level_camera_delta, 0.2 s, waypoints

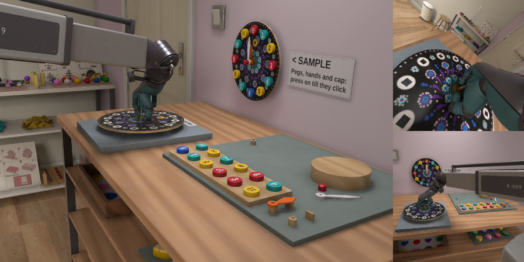R -158 309 1190, -1 100 0, -50 0 87, 8, tips 18 29 104, 18 67 105, 6 36 86, -8 31 78, -18 32 69. Base. Camera 350, 1 27 96, 100 -2 0

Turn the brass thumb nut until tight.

R500500500500516500501t500500499i500499500m500500501r500500500l500500501 B500500500
